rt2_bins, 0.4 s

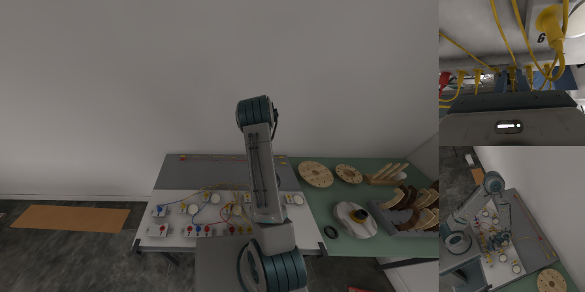R 216 -90 63, -66 6 -74, -9 -100 0, 21. Base. Camera 6 144 785, 72 -5 -69, -7 -100 0

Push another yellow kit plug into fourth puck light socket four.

0 134 128 134 128 128 128 207 128 128 128
